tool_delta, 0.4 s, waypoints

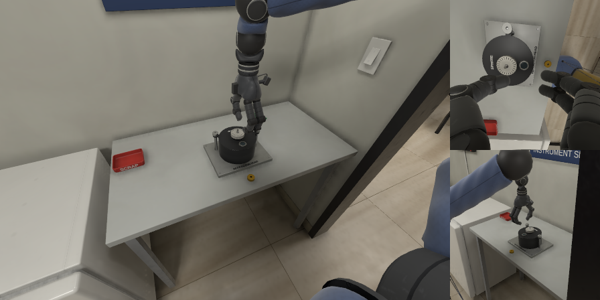R 67 371 540, 0 100 -1, 41 -1 -91, 55, tips 0 -39 164, 15 38 165, -15 38 165. Base. Head -13 43. Camera 569, 0 68 73, 100 0 0

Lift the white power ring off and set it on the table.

R505445537500501533499t500500500i500500500m500500501 B500501500
